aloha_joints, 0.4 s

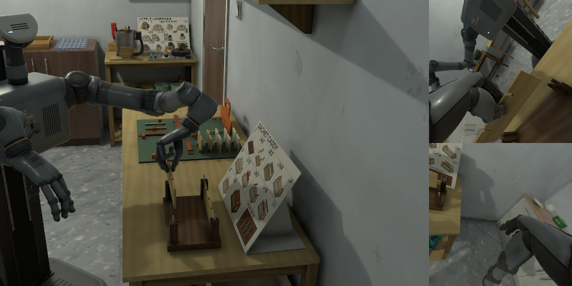R joints 25 65 5 124 62 -98 35, 535 -336 273, 0 0 -100, 100 0 0, 96, tips 17 -13 122, 29 106 123, 6 107 125, -18 107 121. L joints 66 43 -35 79 115 -102 -99, 586 94 201, 17 -31 -94, 82 57 -4, 1, tips 17 -37 123, 24 -55 124, 6 -53 126, -14 -43 56. Torso joints 541. Base. Camera 1363 -1010 879, -45 80 -40, 87 50 2
[1.149, 0.758, -0.619, 1.374, 2.008, -1.786, -1.724, 0.01, 0.017, -0.037, 0.123, 0.024, -0.055, 0.124, 0.006, -0.053, 0.126, -0.014, -0.043, 0.056, 0.436, 1.137, 0.081, 2.167, 1.082, -1.703, 0.616, 1.00, 0.017, -0.013, 0.122, 0.029, 0.106, 0.123, 0.006, 0.107, 0.125, -0.018, 0.107, 0.121, 0.541, 0.000, 0.000, 0.000]

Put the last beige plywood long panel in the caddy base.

[1.127, 0.753, -0.621, 1.378, 1.990, -1.766, -1.738, 0.00, 0.018, -0.049, 0.119, 0.024, -0.049, 0.122, 0.006, -0.046, 0.122, -0.013, -0.043, 0.056, 0.436, 1.136, 0.082, 2.168, 1.083, -1.704, 0.616, 1.00, 0.017, -0.013, 0.122, 0.029, 0.106, 0.124, 0.006, 0.107, 0.125, -0.018, 0.107, 0.121, 0.541, 0.000, 0.000, 0.000]
